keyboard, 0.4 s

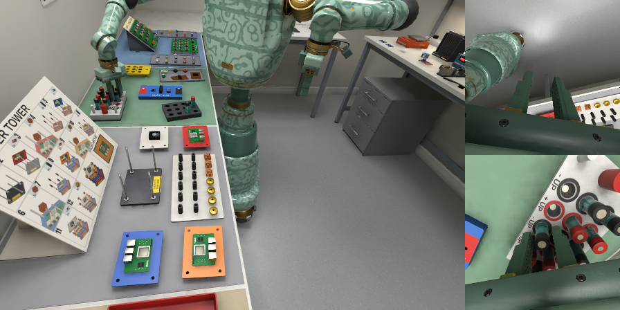R -452 563 1001, 0 100 1, -58 1 -82, 28. L 268 363 767, 0 100 0, -36 0 -93, 28. Base. Camera 1488, 6 65 76, 100 -9 0

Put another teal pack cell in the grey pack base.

R> d18 r60 w1
